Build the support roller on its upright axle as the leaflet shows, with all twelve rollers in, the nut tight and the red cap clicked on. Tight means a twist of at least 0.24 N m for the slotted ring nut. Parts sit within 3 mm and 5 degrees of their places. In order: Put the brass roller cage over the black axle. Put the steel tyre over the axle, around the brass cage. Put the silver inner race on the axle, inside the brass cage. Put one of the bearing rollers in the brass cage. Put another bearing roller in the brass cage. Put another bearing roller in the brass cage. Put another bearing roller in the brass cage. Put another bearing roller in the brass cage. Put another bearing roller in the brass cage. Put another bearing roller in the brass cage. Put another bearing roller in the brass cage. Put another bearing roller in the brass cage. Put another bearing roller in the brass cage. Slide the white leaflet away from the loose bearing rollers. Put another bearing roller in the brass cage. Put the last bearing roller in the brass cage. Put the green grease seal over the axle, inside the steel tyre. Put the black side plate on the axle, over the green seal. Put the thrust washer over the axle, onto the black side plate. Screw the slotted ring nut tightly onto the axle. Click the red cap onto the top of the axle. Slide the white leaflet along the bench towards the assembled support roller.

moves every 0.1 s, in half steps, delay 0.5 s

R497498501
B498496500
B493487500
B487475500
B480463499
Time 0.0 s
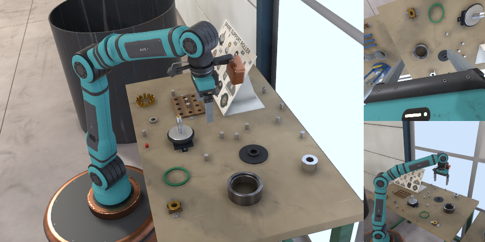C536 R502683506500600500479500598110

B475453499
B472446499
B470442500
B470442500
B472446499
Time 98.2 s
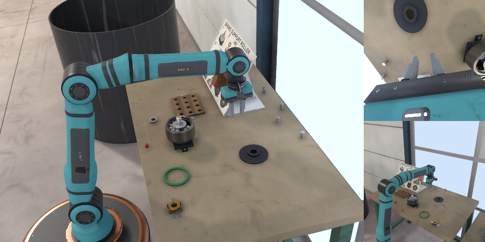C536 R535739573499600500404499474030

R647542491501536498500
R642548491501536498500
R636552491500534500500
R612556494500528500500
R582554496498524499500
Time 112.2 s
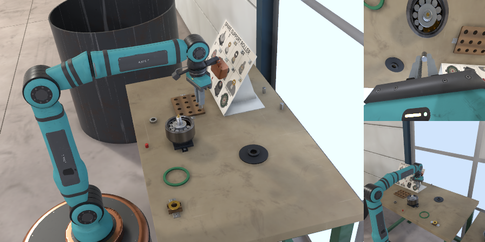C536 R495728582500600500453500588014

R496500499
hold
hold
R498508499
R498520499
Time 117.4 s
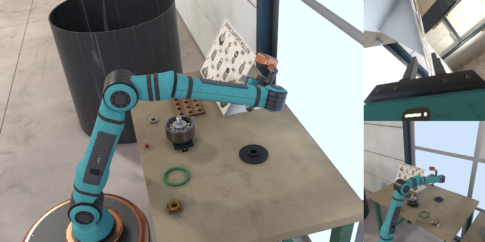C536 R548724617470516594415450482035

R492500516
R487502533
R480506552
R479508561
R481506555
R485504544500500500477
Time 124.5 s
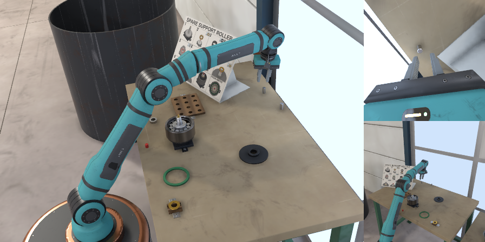C536 R571753657490599511401490497030

hold
R499508497
R499518497
R499526497
R499526497
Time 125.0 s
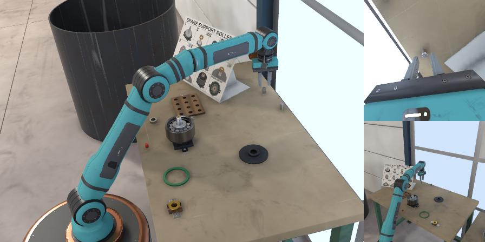C536 R572758657500600500400500499030

R499518497
hold
R499502497
hold
R499498497500500500470
hold
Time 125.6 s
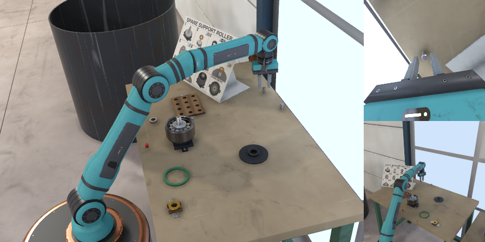C536 R572761657500600500400500499030

hold
hold
R499494497
R499474489500502500500
R502450475
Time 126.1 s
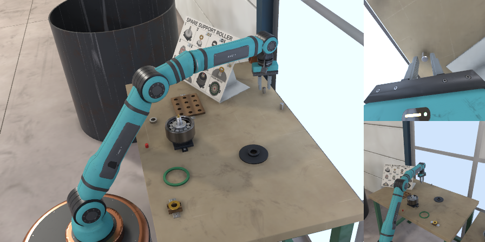C536 R572763656500600500400500499021

R504428444500504500500
R504418415500504500500
R494420386500506500500
R482424372500506500500
R462430369500506500500
R444436371498506499500
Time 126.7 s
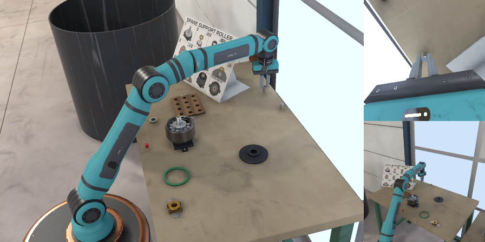C536 R572759655500600500400500499014

R427444378498508499500
R413450384
R397456393500508500500
R385460402
R375466415500506500500
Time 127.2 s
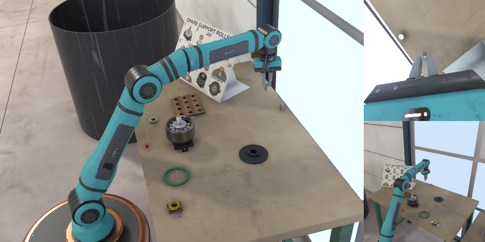C536 R570745633500600501400500503014

R369470424500506500500
R364476433500508500500
R360480440
R355484447499506502500
R352488452499506502500
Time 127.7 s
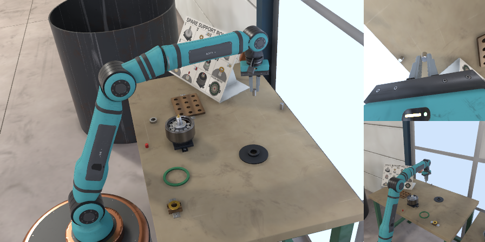C536 R552736612500600500400500507014

R352492456499508502500
R351496460500508500500
R350500462500508500500
R350504464
R352512465499506502500
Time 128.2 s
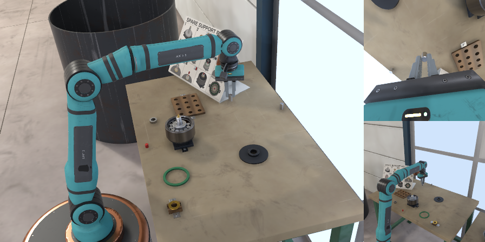C536 R526733599501600500401500512014

R359520467499506502500
R386530470
R417536476500504500500
R453528484
R475516492
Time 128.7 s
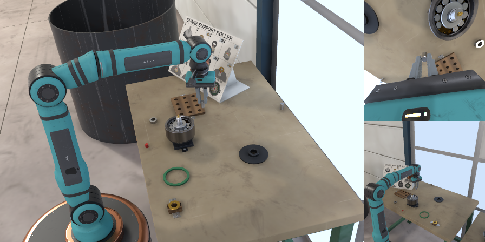C536 R497733592501600500401501516014

hold
hold
hold
hold
R498508499
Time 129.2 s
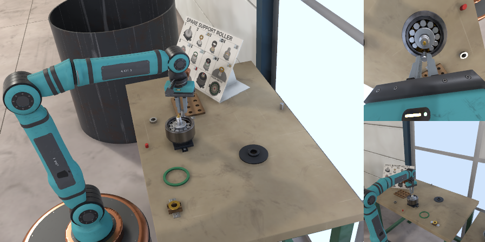C536 R479739587500600500402500519014

R499518497
R499530497
R499532497
R498530499
R498520499
R498512499
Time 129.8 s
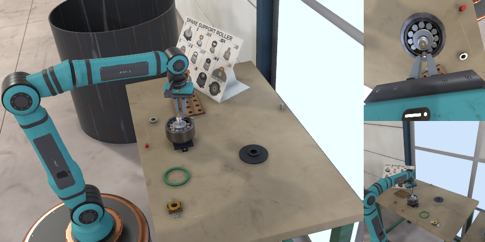C536 R478740587500600500402500519014

R498504499
hold
hold
R498498499500500500510
R498498499500500500508
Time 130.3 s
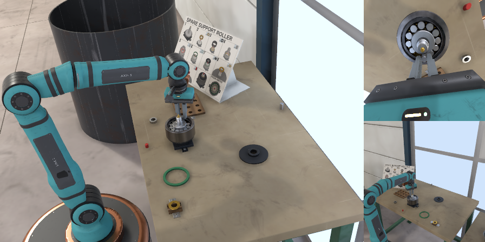C536 R478745587500600500402500519014

hold
hold
R500494500
R508476503
R525454508
R559446520
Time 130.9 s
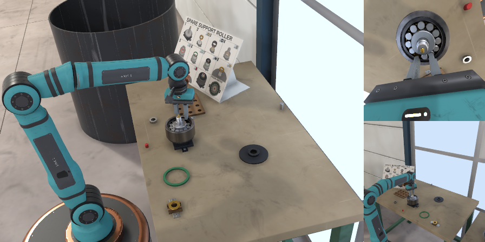C536 R478746587500600500402500519022

R595448530500500500508
R624464540
R639478545
R645492547
R647500547
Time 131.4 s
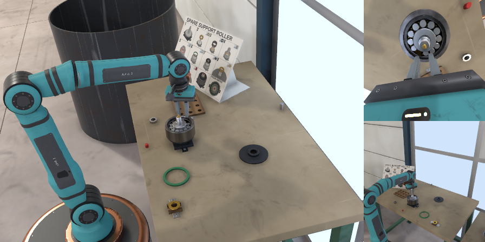C536 R480742587500600500402500519022

R647508546
R647512546
R647516547
R647520547
R647522547
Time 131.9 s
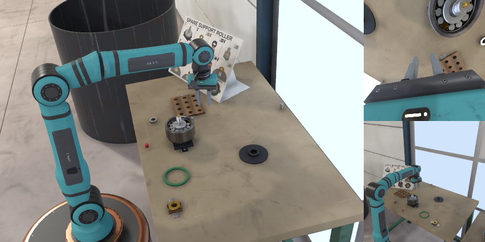C536 R504736595500600500402500519030

R645526547
R645528547
R643532546
R643536546
R641542544
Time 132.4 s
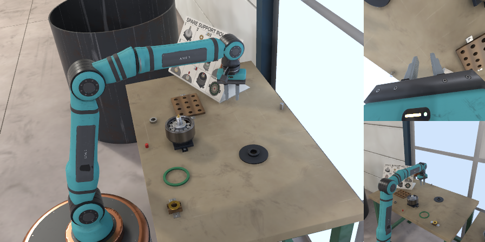C536 R533739605500600500402500519030

R638548542
R632554540
R607556534
R578554524
R544538515
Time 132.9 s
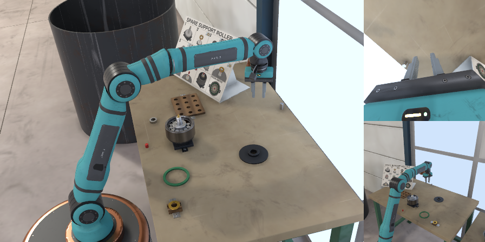C536 R562745614500600500402500519030

hold
hold
hold
hold
hold
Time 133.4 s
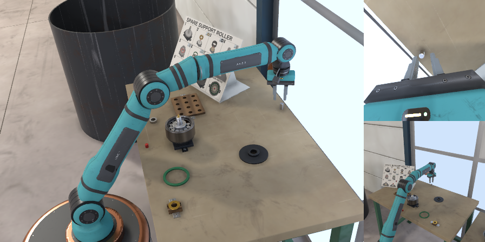C536 R584756621500600500402500519030

R499508497
R501518498
R501524498
R501526498
R499518497
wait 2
